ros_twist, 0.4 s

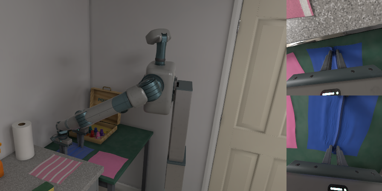R 639 -96 13, 0 0 -100, 97 -25 0, 18. L 687 93 13, 0 1 -100, 97 -25 0, 18. Base. Camera -82 1504 1073, 14 -93 -34, -98 -17 6

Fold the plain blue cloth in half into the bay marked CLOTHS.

right_twist: {linear: {x: 0.001, y: 0.000, z: 0.001}, angular: {x: 0.00, y: 0.00, z: 0.00}}
right_gripper: {position: 0.014}
left_twist: {linear: {x: 0.000, y: 0.000, z: 0.001}, angular: {x: 0.00, y: 0.00, z: 0.00}}
left_gripper: {position: 0.014}
cmd_vel: {linear: {x: 0.000, y: 0.000}, angular: {z: 0.000}}
